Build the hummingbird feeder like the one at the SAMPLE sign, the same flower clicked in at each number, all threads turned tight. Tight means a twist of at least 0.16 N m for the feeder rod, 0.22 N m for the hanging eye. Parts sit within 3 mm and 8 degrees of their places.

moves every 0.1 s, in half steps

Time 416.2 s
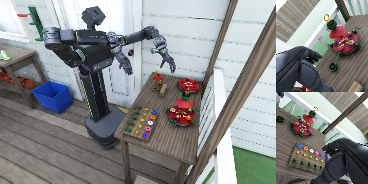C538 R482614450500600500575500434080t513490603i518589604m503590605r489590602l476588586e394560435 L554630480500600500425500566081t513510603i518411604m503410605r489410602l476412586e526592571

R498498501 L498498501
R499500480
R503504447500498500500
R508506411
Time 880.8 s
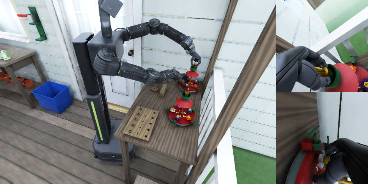C538 R605681512569570483530495595045t508512604i514571605m503570605r490570602l477571592e521625446 L615636508500600499401500514017t511477604i521448605m504447605r492466553l482467548e534576557

L500504498500508500500t503481494i497512496m500509496r500500498
L500504500500522498500t504478492i497513495m500511495r500500498l500500498
L500504500500536500500t504475491i498515495m500512495r500500498
L498504500500542500500t504472489i498516494m500513495r500500498l500499498
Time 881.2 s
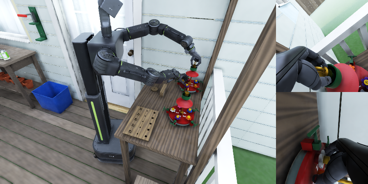C538 R605681512569570482530495595045t508512604i514571605m503570605r490570602l477571592e521625446 L615636508500600500404500528017t514477604i520447606m505447605r492466550l482467546e533578559

L499504498500544500500t502472489r500500498e499520510
L499504498500544500500l500499498
L499504498500544500500t499473489i496517493m500512494r499499498
L499504496500544500500
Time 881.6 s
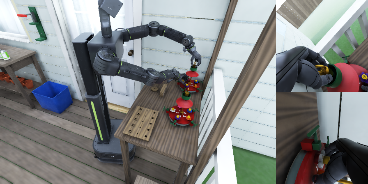C538 R605681512569570482530495595046t508512604i514571605m503569605r490570602l477571592e521625446 L615636508500600500415500553015t518476604i522447606m504448605r492466548l482465544e533581561

L499504496500536500500t496474489l500499499
L497504495500522500500
L497504495t493474489r500499499
hold
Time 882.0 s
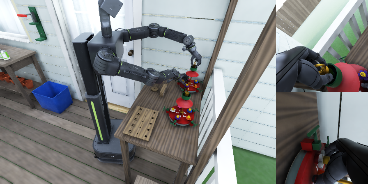C538 R605681512569570482530495595046t509512604i514571605m503569605r490570602l477571592e521625446 L615636508501600500422500562015t520475604i521447606m503449604r491465547l482465543e534585561

Lt491475489r500499500
hold
Lt495487496i498509497m501505498
L497502495t501500500i500501500m500501500
L497500495t500501500i500499500m500499500
L499498496t500501500i500499500m500498500
L499496498t499502500i500498500m500497500
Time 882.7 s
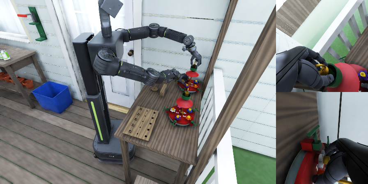C538 R605681512569570482530495595046t508512604i514571605m503569605r490570602l477571592e521625446 L615636508500600500422500563019t520477604i522445606m503447605r491464547l482465543e534585561

L499494498t499502500i500497500m500497500
R497504495 L499488498t497508500i499491499m501491500r500502502l500502502
R497492495 L499480498t495513500i499487499m501485500r500501503l500501502
R485480500e509486482 L499464498t495514501i499486500m502484501l501502504
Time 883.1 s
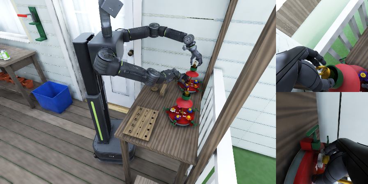C538 R605680512569571482530495595046t511512605i516571605m503569605r490570602l477571592e521624446 L615634508500600500422500563041t516487604i521434605m504434605r492466549l481466545e534584561

R465470508t503499500 L498446500t496509500r500500505l500500503
R447464515t501498500 L494432499500506500500i499496500l500500502
R433464520 L494426499500516500500r500500504l500500501
R430466523 L494436499500534500500t499501500l500500501
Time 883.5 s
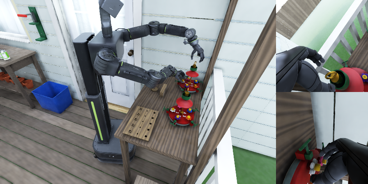C538 R596674515569570482530496595047t513510605i517569605m503569605r490570602l477571592e523624439 L615622508500600500426500568054t514493604i520427605m505427606r492466554l482466547e533580561

R429468525 L499454498500552500500l500500501
R427458527 L499474498500560500500l500500501
R425442526e507486489 L497484497500556500500
R428432525e510478494 L495488497500540500500l501500501
